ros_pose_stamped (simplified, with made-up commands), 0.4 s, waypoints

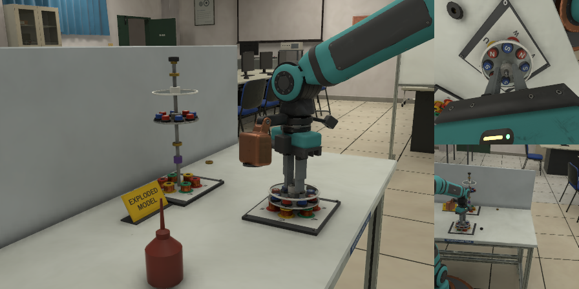R 463 -96 65, 0 0 -100, -89 45 0, 24. Camera 152 695 358, 53 -82 -23, -84 -54 -2
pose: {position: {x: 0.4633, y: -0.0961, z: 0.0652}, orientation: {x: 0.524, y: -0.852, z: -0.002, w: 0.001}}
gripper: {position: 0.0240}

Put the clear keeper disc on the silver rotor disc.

pose: {position: {x: 0.4631, y: -0.0958, z: 0.0621}, orientation: {x: 0.524, y: -0.852, z: -0.002, w: 0.000}}
gripper: {position: 0.0340}
